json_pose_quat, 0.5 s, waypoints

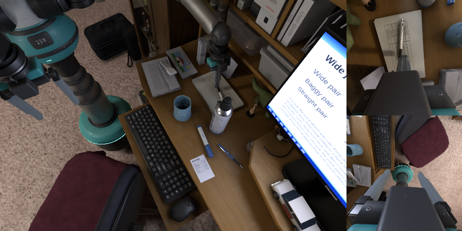R 400 7 327, 0 0 -100, 0 -100 0, 80. L 382 541 59, 16 0 -99, -11 -99 -2, 0. Camera 754 165 727, -43 19 -88, 46 89 -4
{"right": {"position": [0.400, 0.007, 0.327], "rotation": [0.000, 1.000, 0.000, 0.000], "gripper": 0.080}, "left": {"position": [0.382, 0.541, 0.059], "rotation": [0.005, -0.995, 0.058, -0.081], "gripper": 0.000}}

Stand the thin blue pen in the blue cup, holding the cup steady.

{"right": {"position": [0.401, 0.007, 0.327]}, "left": {"position": [0.486, 0.395, 0.093], "rotation": [0.084, -0.954, -0.189, -0.219], "gripper": 0.047}}
